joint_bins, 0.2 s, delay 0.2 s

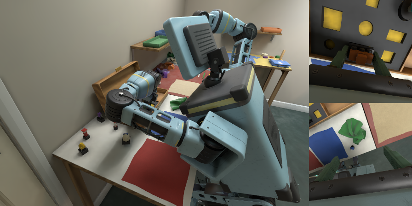R joints 34 138 44 108 148 -100 46, 347 -257 1110, 0 0 -100, 0 -100 0, 110. L joints 141 18 -95 106 94 -88 98, 491 31 842, 17 3 -99, 19 -98 0, 59. Torso joints 244. Base. Camera 60 650 1374, 44 -71 -55, -84 -54 3

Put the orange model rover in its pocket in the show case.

128 128 128 128 128 128 128 255 126 128 127 129 126 129 129 125 128 128 128 128
